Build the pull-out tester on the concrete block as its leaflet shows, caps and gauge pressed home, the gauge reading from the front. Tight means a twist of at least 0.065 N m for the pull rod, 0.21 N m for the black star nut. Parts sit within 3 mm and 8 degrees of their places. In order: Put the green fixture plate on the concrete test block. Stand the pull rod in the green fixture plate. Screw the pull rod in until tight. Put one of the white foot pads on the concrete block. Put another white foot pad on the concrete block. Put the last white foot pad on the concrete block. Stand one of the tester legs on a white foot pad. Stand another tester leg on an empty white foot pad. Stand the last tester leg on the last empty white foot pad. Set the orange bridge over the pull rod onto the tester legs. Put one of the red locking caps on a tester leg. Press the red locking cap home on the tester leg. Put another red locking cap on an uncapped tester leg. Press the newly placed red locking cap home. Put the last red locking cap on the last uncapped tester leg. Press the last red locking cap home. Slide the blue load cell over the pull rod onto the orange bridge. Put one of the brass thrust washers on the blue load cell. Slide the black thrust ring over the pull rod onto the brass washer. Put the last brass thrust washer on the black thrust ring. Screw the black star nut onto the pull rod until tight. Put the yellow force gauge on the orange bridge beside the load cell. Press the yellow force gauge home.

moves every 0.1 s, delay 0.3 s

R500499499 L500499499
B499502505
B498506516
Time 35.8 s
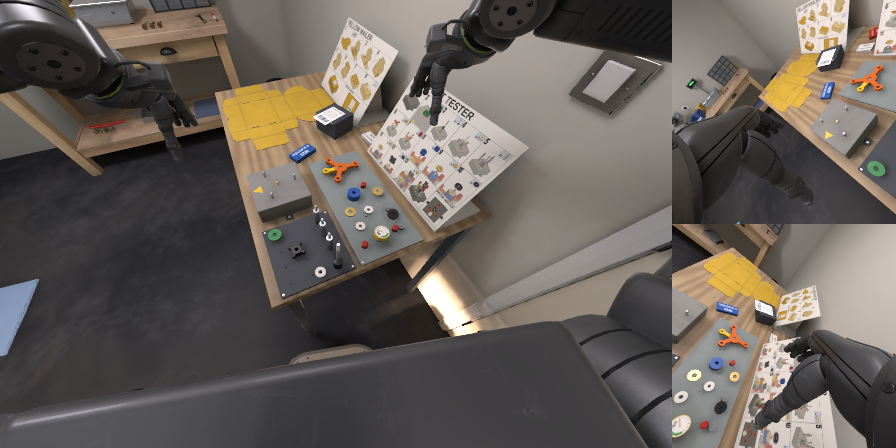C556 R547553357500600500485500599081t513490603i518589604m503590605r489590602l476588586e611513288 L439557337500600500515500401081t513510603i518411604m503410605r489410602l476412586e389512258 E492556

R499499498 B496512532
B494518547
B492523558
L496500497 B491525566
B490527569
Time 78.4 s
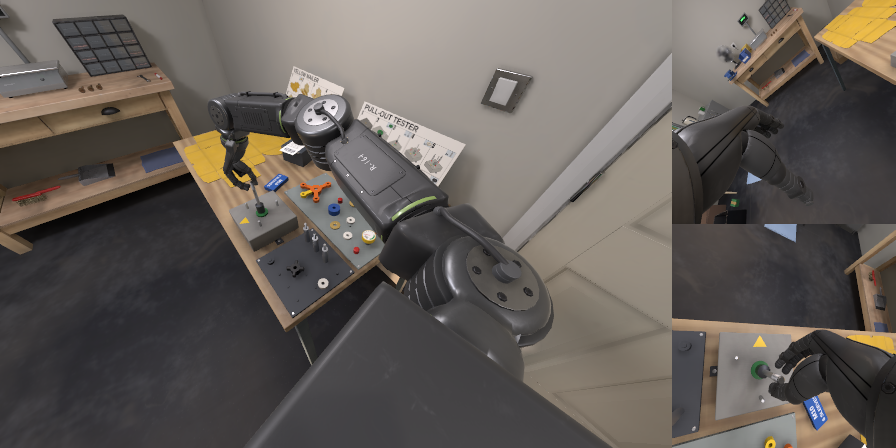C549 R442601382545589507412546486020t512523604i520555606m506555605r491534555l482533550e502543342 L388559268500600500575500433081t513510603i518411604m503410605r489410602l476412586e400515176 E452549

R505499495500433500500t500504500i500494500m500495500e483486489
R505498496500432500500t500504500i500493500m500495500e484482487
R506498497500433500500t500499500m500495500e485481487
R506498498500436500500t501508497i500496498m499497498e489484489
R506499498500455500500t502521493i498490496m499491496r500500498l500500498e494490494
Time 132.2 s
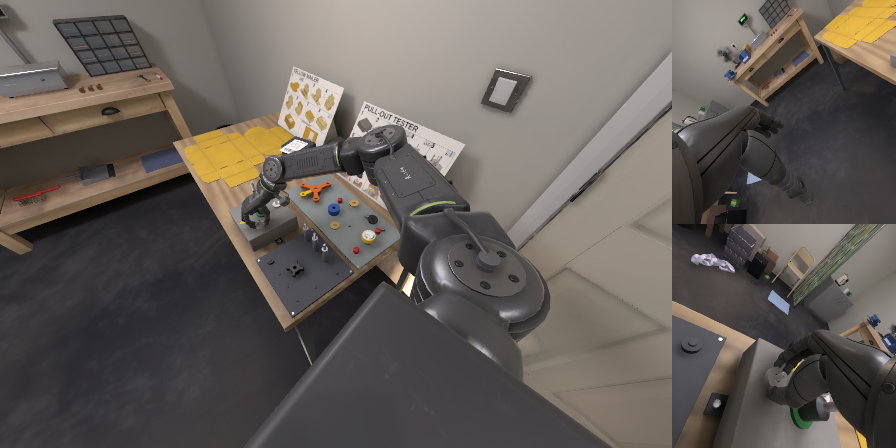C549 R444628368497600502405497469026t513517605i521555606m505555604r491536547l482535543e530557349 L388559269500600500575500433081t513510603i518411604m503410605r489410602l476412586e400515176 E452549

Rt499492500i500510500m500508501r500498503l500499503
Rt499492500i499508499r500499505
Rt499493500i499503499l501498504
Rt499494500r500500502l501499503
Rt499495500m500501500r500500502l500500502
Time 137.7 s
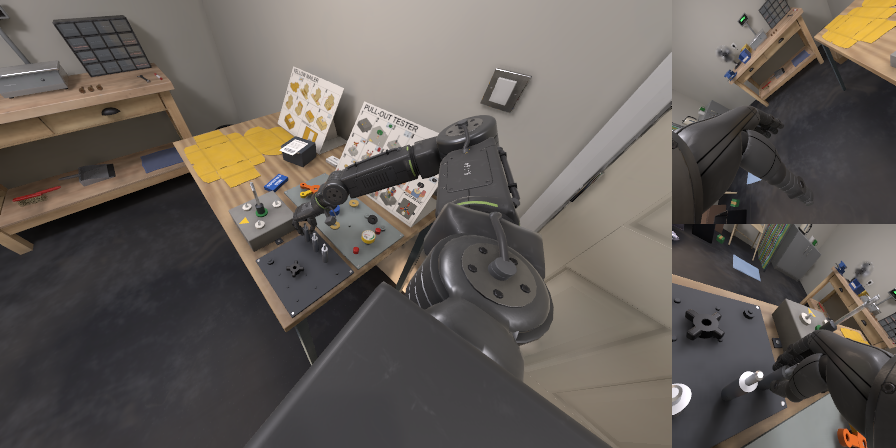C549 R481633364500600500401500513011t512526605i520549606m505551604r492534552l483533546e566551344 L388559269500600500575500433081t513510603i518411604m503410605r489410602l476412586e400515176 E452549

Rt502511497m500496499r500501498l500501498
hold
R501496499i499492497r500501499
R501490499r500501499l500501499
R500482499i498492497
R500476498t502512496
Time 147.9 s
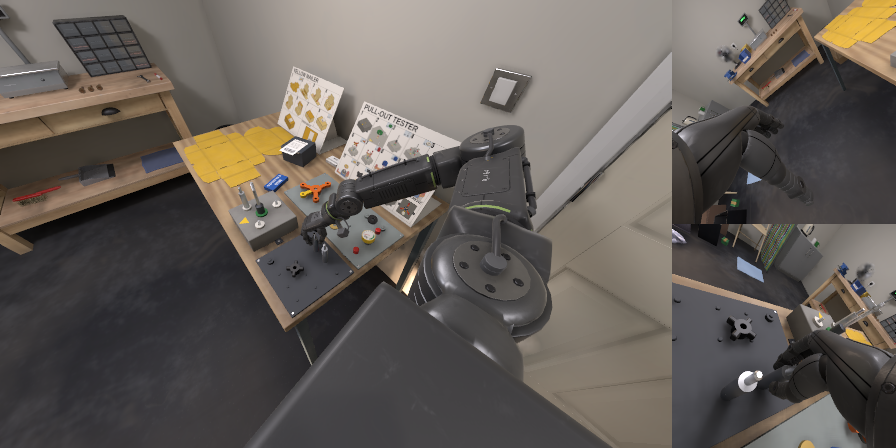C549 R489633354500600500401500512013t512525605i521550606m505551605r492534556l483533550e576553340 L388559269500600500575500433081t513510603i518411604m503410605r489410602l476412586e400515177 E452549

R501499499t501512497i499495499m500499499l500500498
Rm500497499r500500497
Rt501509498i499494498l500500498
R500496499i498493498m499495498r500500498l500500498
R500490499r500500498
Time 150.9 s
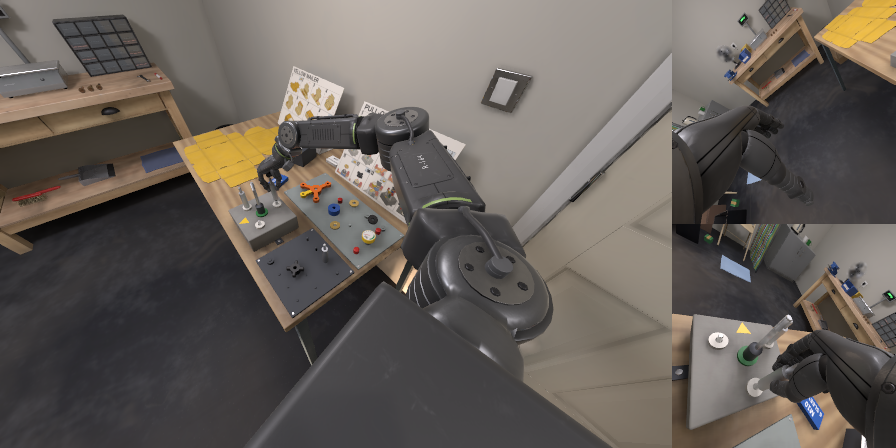C549 R454612392500600500401500512011t512526604i521549606m505550605r492536547l482535543e537550350 L388559268500600500575500433081t513510603i518411604m503410605r489410602l476412586e400515176 E452549

R500508499
R501510499
R501510498
R501509499t501509497i498494498m500497498
Rt500503499i499498499m500499499
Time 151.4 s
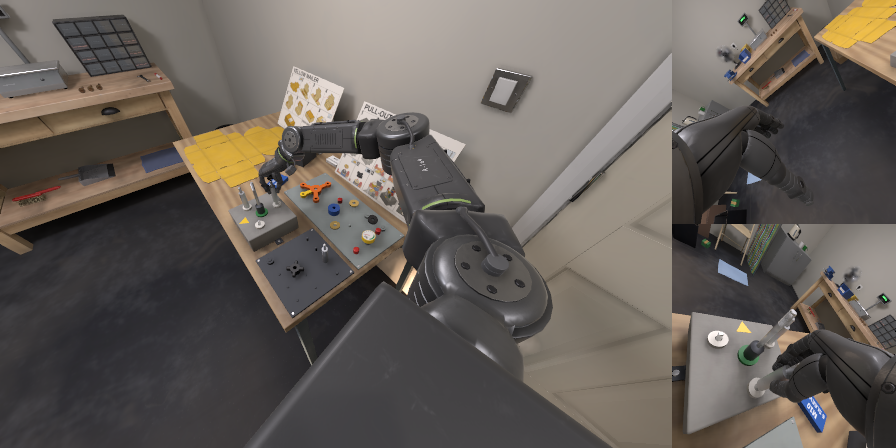C549 R454615392496600500401496512011t513526604i521549606m505550605r492536547l482535543e538553350 L388559268500600500575500433081t513510603i518411604m503410605r489410602l476412586e400515176 E452549

R500502499t500499500i500501500m500501500
Rt500499500i500501500m500502500
Rt500498500i500502500m500502500
Rt500498500i500502500m500503500
Rt500495500i500507500m500506501r500499501l500499501
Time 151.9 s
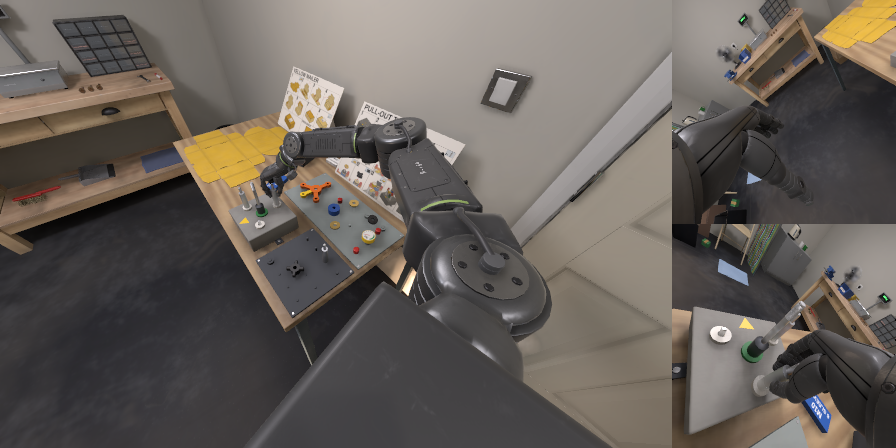C549 R454618392496600500401496512013t512525605i521550606m505551605r492536547l482535543e537554350 L388559268500600500575500433081t513510603i518411604m503410605r489410602l476412586e400515176 E452549

Rt500494500i500508500m500506501
Rt500497500i499506499m500505500r500498505l500498504
Rr500499504
hold
Rr500500502
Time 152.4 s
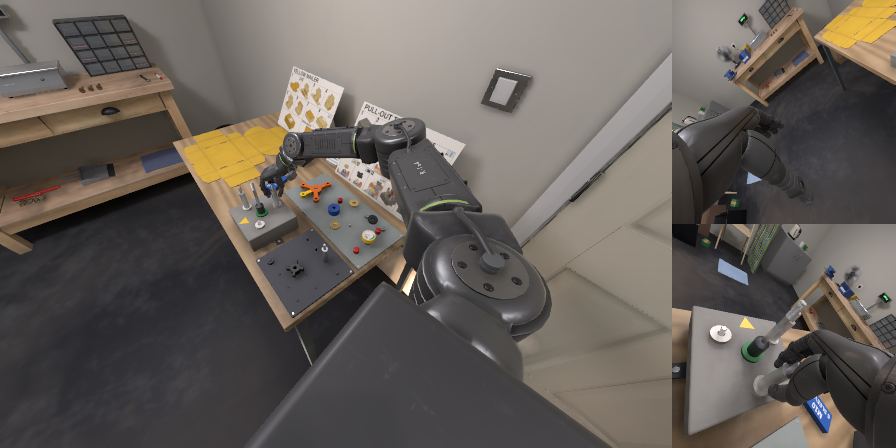C549 R454618392496600500401496512026t512519605i521558606m505557605r492535548l482534544e537554350 L388559268500600500575500433081t513510603i518411604m503410605r489410602l476412586e400515176 E452549

Rl501500501
Rr500500502
Rl500500501
Rr500500502l500500501
Rl500500501
Rl500500501
Rr500500501l500500502
R501493499
R501483499
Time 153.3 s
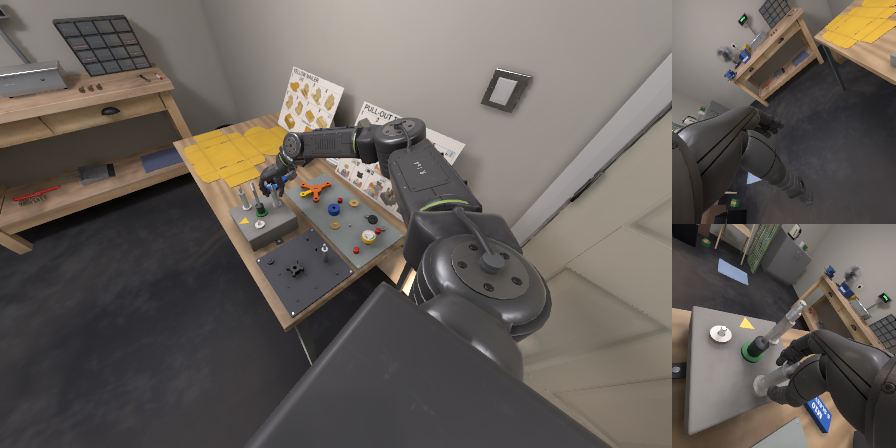C549 R454618392496600500401496512028t512519605i520559605m505559605r492534555l482533549e537554350 L388559268500600500575500433081t513510603i518411604m503410605r489410602l476412586e400515176 E452549

R501472499
R501466498
R503464495t500499500i500501500m500501500
R508465490e513481499
R518475479
R531490466500500499500
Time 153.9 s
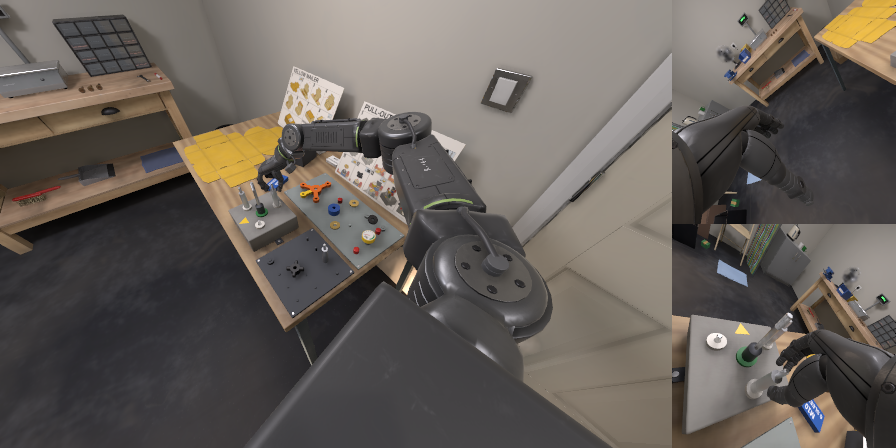C549 R454610392495600500401496512028t512519605i520559605m505559605r492534555l482533550e540549350 L388559268500600500575500433081t513510603i518411604m503410605r489410602l476412586e400515176 E452549

R540504455
R545511449499500498500
R547513447499499498500
R547514446
R547514446
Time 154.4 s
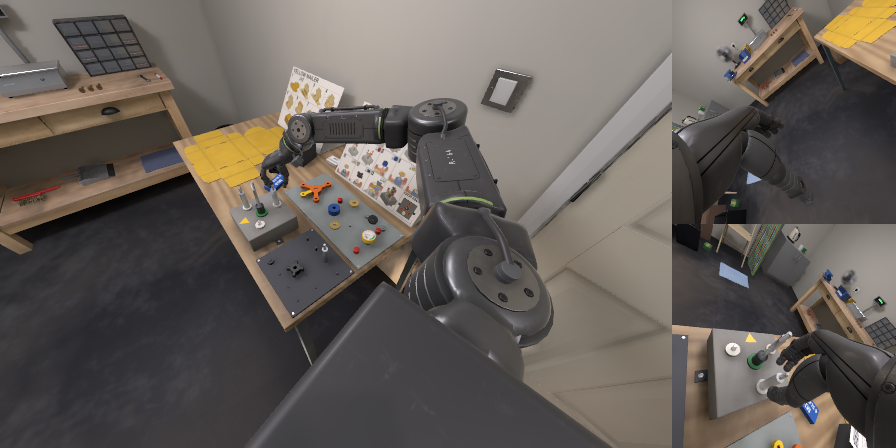C549 R465603380496600501401496513029t512518605i520560605m505560605r492534555l482533550e558545347 L388559268500600500575500433081t513510603i518411604m503410605r489410602l476412586e400515176 E452549

R547515446500500498500
R546514447
R544514449499500498500
R537514457
R526517469e523507479
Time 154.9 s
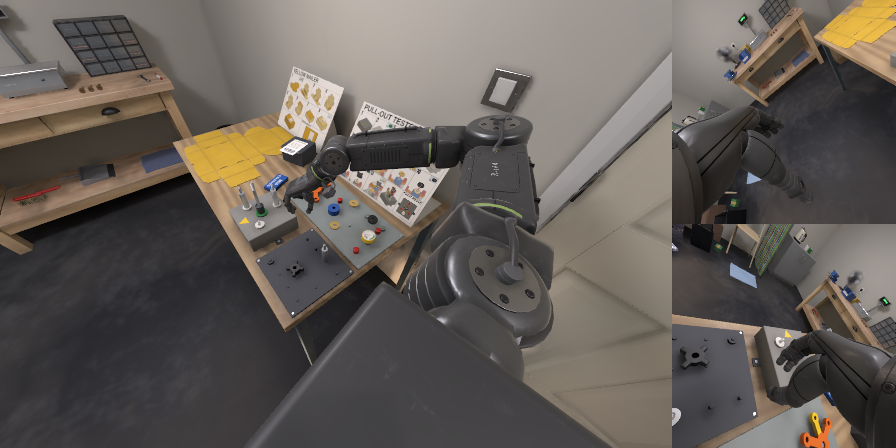C549 R484609358498600501401498512030t512518605i520560605m505560605r492534555l482533550e580550337 L388559269500600500575500433081t513510603i518411604m503410605r489410602l476412586e400515176 E452549

R515515482e511506489
R507510492
R503504497500499499500
R501501498
hold
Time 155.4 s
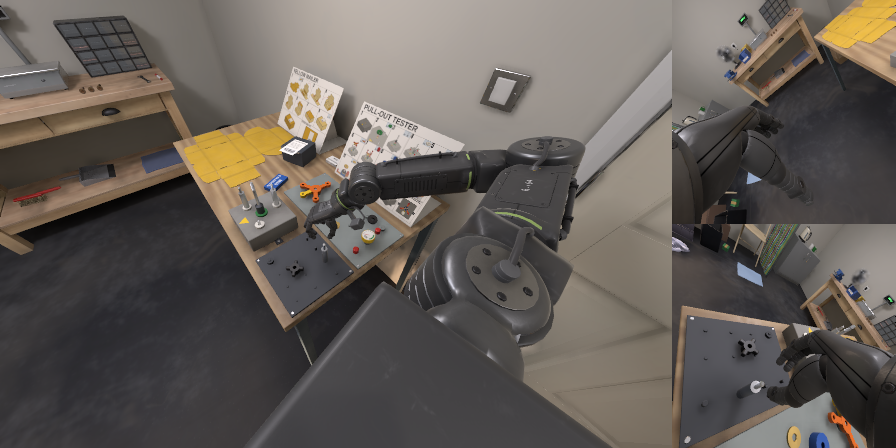C549 R496616345499600500401499512030t512518605i520560605m505560605r492534555l482533550e590552329 L388559269500600500575500433081t513510603i518411604m503410605r489410602l476412586e400514177 E452549

hold
R501508499500501500500
R501517499
R501524499
R500526498
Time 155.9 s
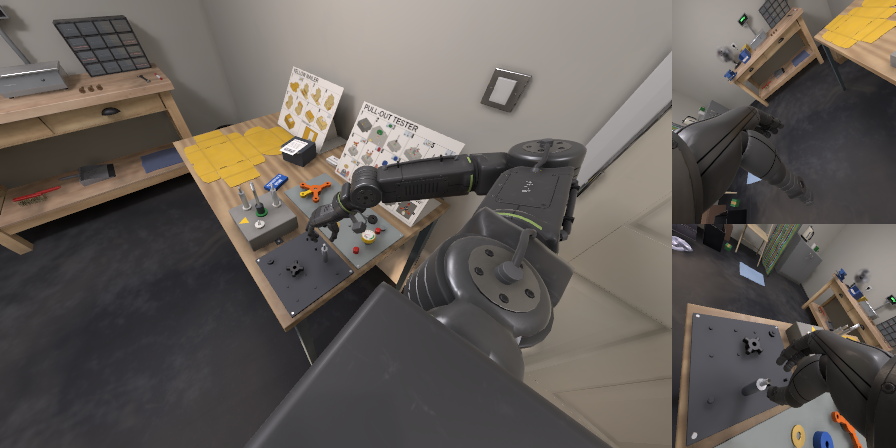C549 R497616344500600500401500512030t512518605i520560605m505560605r492534555l482533550e590552329 L388559269500600500575500433081t513510603i518411604m503410605r489410602l476412586e400514177 E452549

R500527498
R500526498t500503500i500498500m500498500
R501522499t500506500i500496500m500496500
R501517499m500496500
R501510499t500505500i500496500m500496500
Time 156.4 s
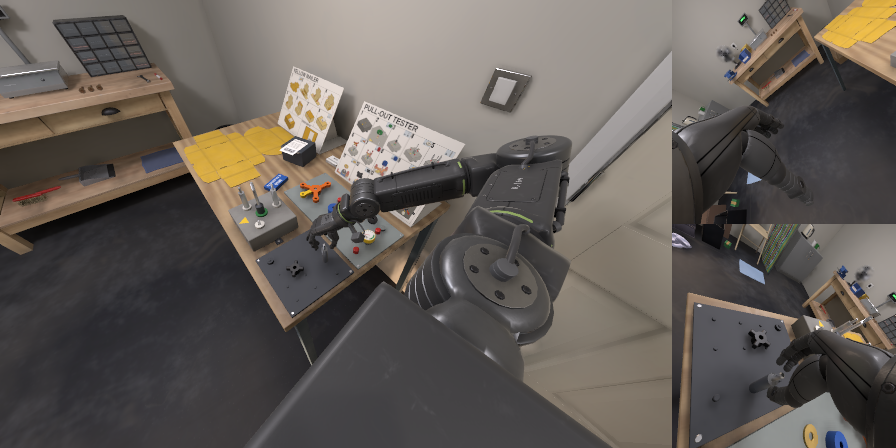C549 R497627344500600500401500513029t512518605i520560605m505560605r492534555l482533550e586552332 L388559269500600500575500433081t513510603i518411604m503410605r489410602l476412586e400515177 E452549

Rt500504500i500496500m500496500
Rt500504500m500496500
Rt500505500i500496500m500496500
Rt501500500i500496500m500495500
Rm501500500
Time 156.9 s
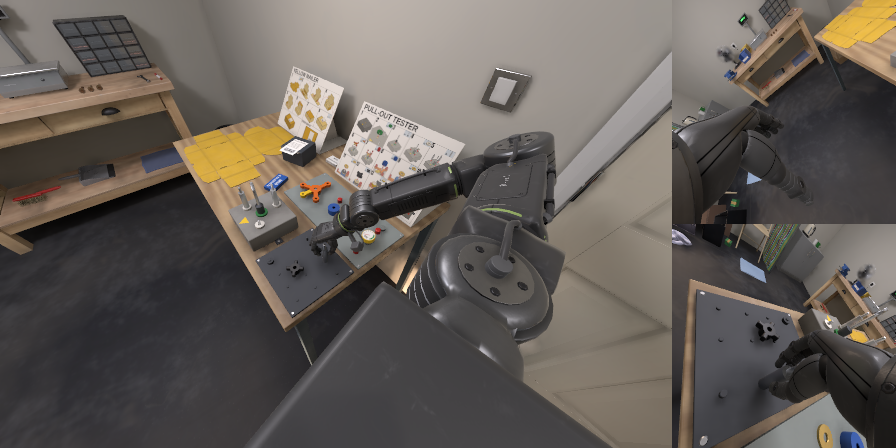C549 R497633344500600500401500513016t512526605i520554605m505554605r492534555l482533550e584552334 L388559269500600500575500433081t513510603i518411604m503410605r489410602l476412586e400515177 E452549

Rt500505499i499500500m500499499
Rt500512497i499499500m500498499r500500499l500500499
Rt501514496i499498499m500496498r500500497l501500498
Rt501510497
R500496499i499495498m500494498l501500498
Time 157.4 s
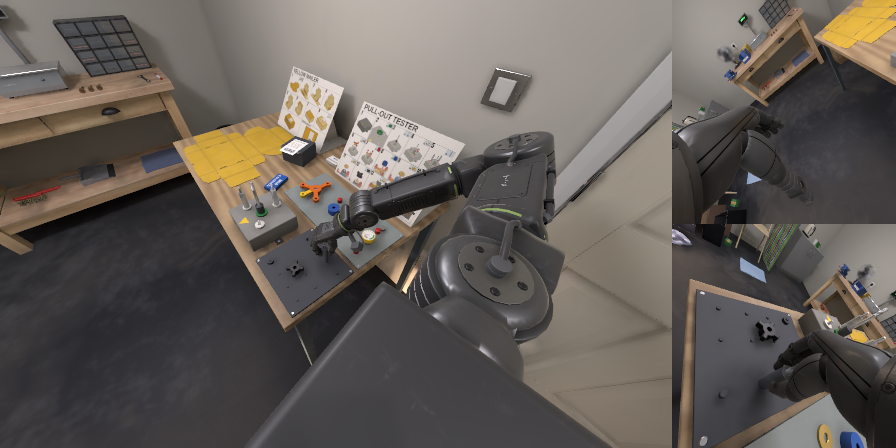C549 R497633344500600500401500513013t513526605i520552605m505552605r492534555l482533550e584552334 L388559269500600500575500433081t513510603i518411604m503410605r489410602l476412586e400515177 E452549

R500490499r500500498l501500498
R500482499r500500498
R500475499t500510497r500500498l500500498
R490472504500504500500r500500498l500500498
R474473512500510500500t500511497i500495499r500500498l500500498
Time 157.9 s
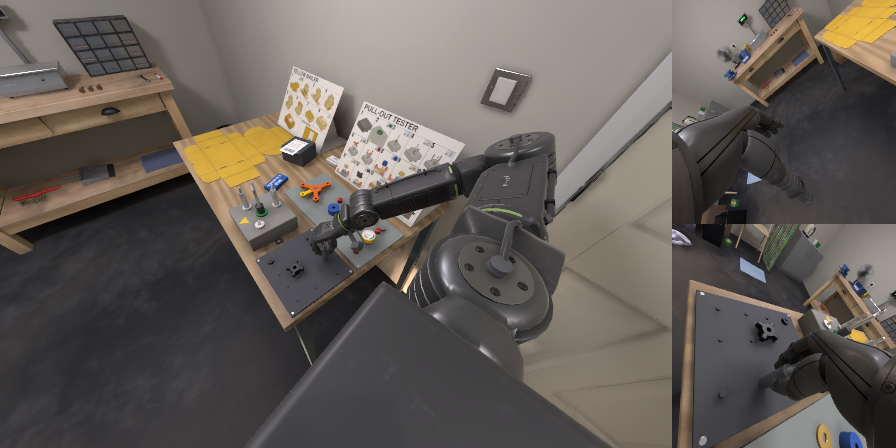C549 R497631344500600500401500513012t513528605i520552605m505552605r492534552l483533547e586552333 L388559269500600500575500433081t513510603i518411604m503410605r489410602l476412586e400514176 E452549

R456476520500517500500t501512496i500494498m499493497r499500498
R446479525500521500500r499501498l500501499
R440481526500523500500m500493497l500501499
R439481527501523501500
R439481527501524501500e437492525
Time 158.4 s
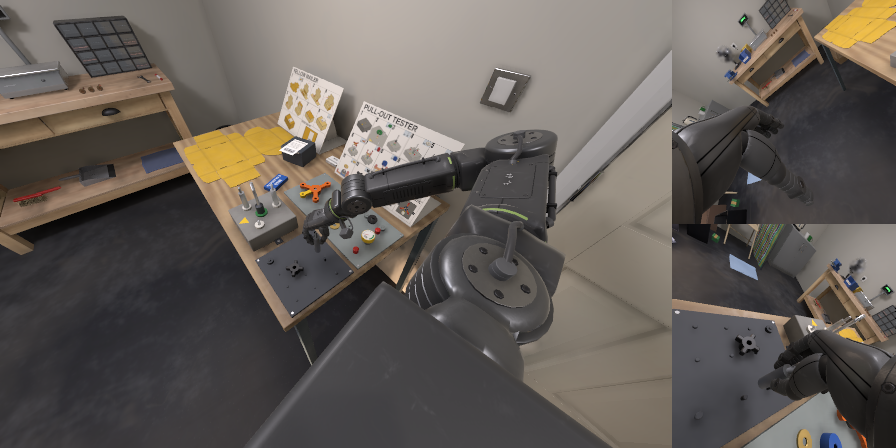C549 R487621349501600500403501525011t513529605i520552605m505552605r492534549l482533544e577551339 L388559269500600500575500433081t513510603i518411604m503410605r489410602l476412586e400515177 E452549

R439480527501524501500e434489520
R440481527501524501500r500501499l500501499
R441481526501523501500
R451487522501519501500
R465497515501514500500
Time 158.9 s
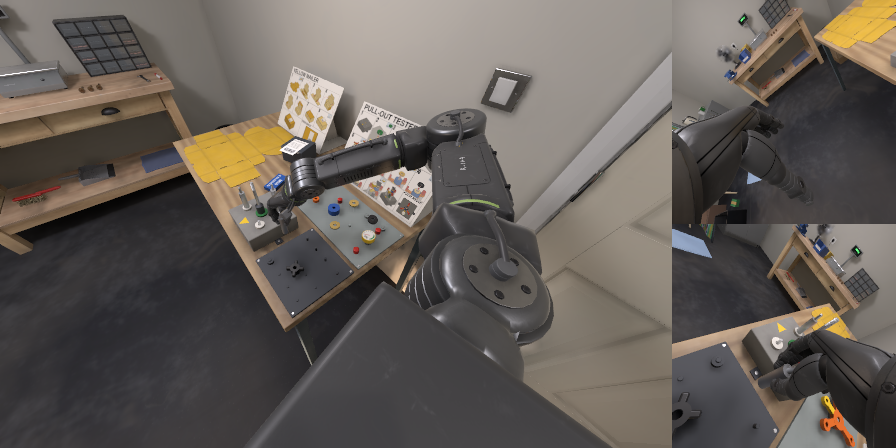C549 R462613360501600499417501556011t513528604i521552605m505552605r491535548l482534544e551547349 L388559269500600500575500433081t513510603i518411604m503410605r489410602l476412586e400515176 E452548

R480504508501508500500
hold
hold
hold
hold
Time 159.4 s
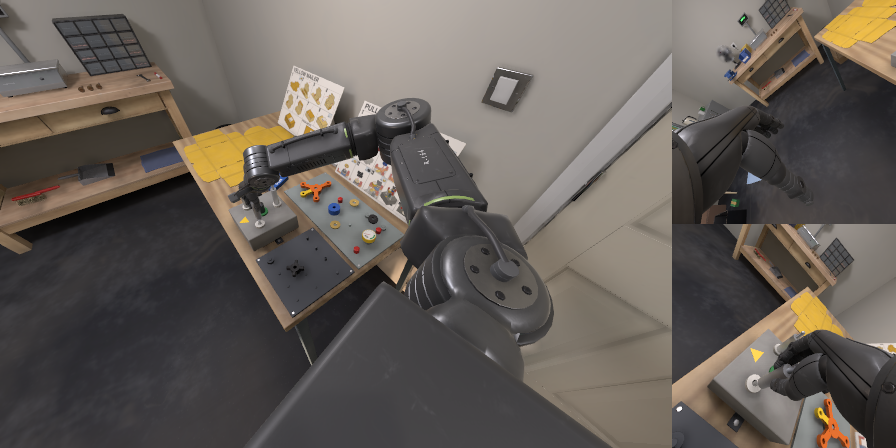C549 R446610368501600500432501573011t513528604i521552605m505552605r492535547l482535543e535546350 L388559268500600500575500433081t513510603i518411604m503410605r489410602l476412586e401514176 E452549

R501503499502500501500
R502507498504500501500
R502510498
R502511498
R501512498
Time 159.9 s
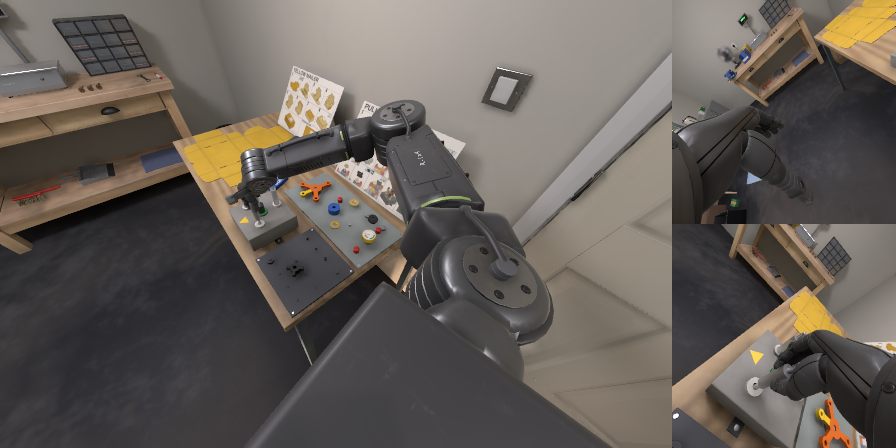C549 R445612368500600502432499573011t513528604i521552605m505552605r492535547l482535543e535547350 L388559268500600500575500433081t513510603i518411604m503410605r489410602l476412586e400514176 E452549

R501512499t501509497i499496499m500495498
R500509499t500503499i500499499m500498499
Rt500499500i500501500m500501500
R501500499t500499500i500501500m500501500
Rt500499500i500502500m500502500
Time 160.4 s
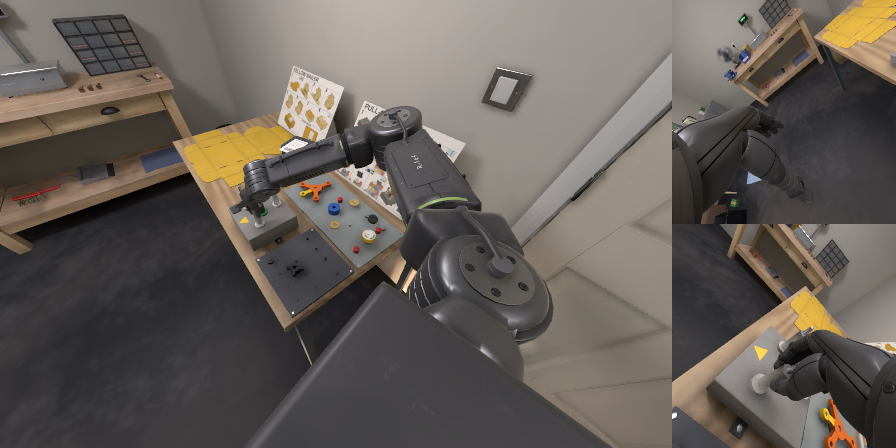C549 R445617368500600503432497573012t513528605i521552605m506552605r492535547l482535543e534550350 L388559268500600500575500433081t513510603i518411604m503410605r489410602l476412586e400514176 E452549

Rt500498500i500503500m500503500
Rt500494500i500506500m500506500r500500501l500500501
Rt500493500r500498503l501498502
Rt500495500i499503501m500503500r500499505l500498504
Rr500499503l500499502
Ri499500500r500500502l500500502
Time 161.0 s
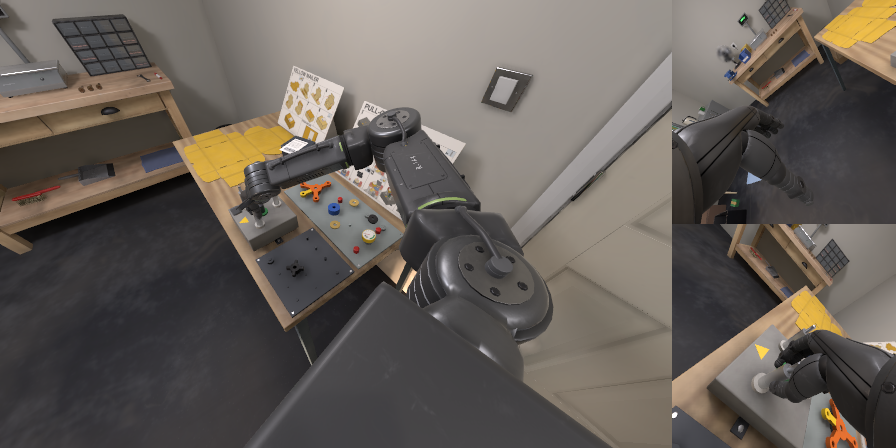C549 R445617368500600503432497573022t513523605i521557605m506558605r492535548l482535543e534550350 L388559268500600500575500433081t513510603i518411604m503410605r489410602l476412586e400514176 E452549

Rr500500502l500500503
hold
Rr500500502
Rr500500502l501500501
Rl501500501
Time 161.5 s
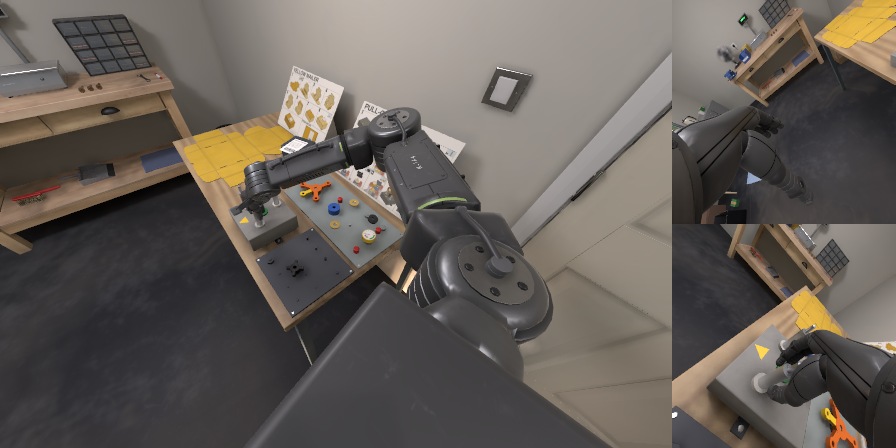C549 R445617368500600503432497573027t512520605i520559605m506559605r492534553l481533549e534550350 L388559268500600500575500433081t513510603i518411604m503410605r489410602l476412586e400514176 E452549

hold
R500494499r500500501
R501485499e500492501
R501475499e503487500
R501468499e503484500 Le499499501
R501464499
R501460499
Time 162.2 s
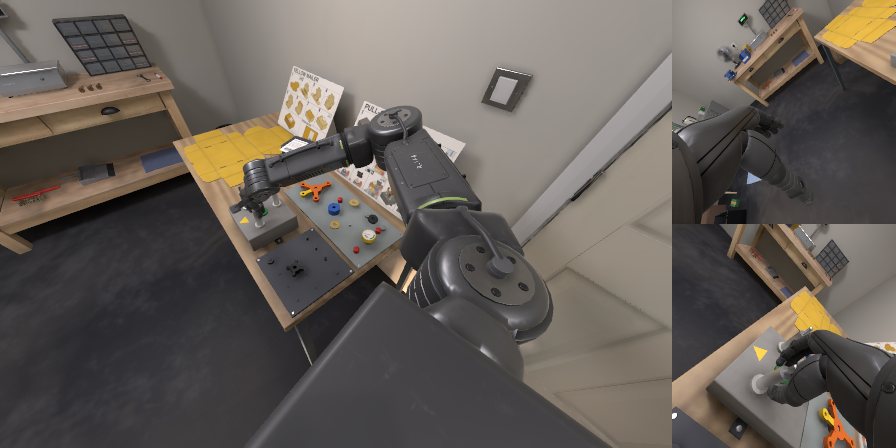C549 R445614368500600503432497573027t512520605i520559605m506559605r492534555l482533550e535548350 L388559268500600500575500433081t513510603i518411604m503410605r489410602l476412586e400514176 E452549

R502454501t500495500i500505500m500505500
R504447505t500489500i500511500m500511500
R512458514500502500500t500484500i500515500m500515500
R522482528500504500500e515495499
R530509538499506500500i500506500e520503499
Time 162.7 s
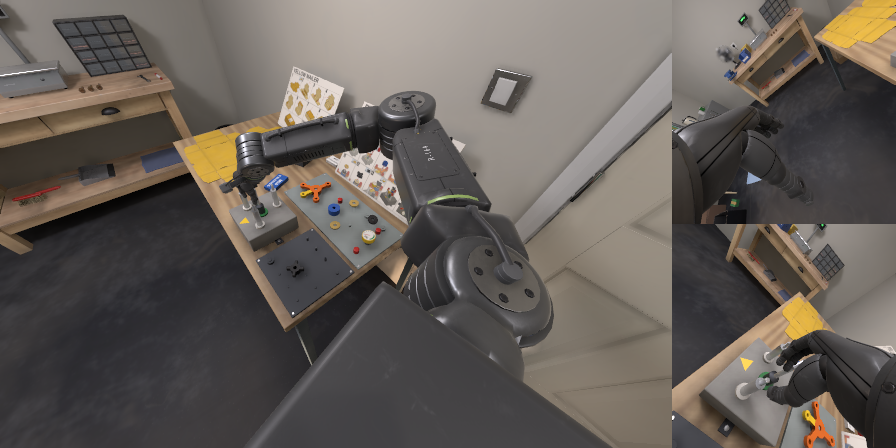C549 R446597369499600503432497573037t512515605i520564605m506564606r492534555l482533550e538541350 L388559268500600500575500433081t513510603i518411604m503410605r489410602l476412586e400515176 E452549

R533525544499507500500
R534532546499507500500
R534534545500506500500
R535534545500506500500
R535534544500506500500
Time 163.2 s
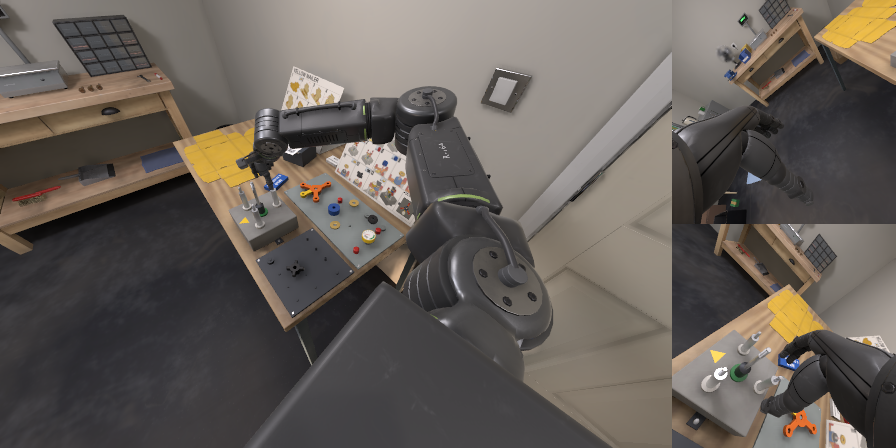C549 R457598384500600502438498578060t512503605i520575605m506575605r492534555l482533550e545542349 L388559268500600500575500433081t513510603i518411604m503410605r489410602l476412586e400515176 E452549

R534533545500507500500e502513501
R534534545500507500500e497511501
R534533545500507500500
R534534544500506500500
R533532543500506500500
